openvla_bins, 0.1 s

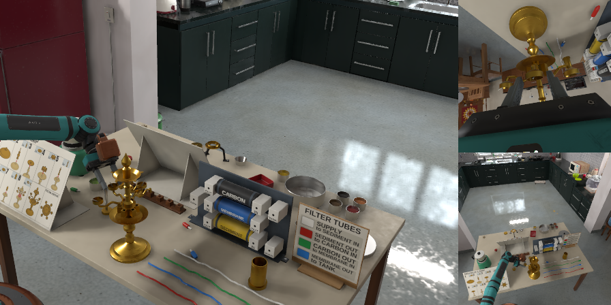R -410 108 1793, 47 86 -21, 76 -26 60, 48. Base. Camera 1173, 5 -89 -46

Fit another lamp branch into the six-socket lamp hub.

126 125 131 137 132 134 111 128 128 128
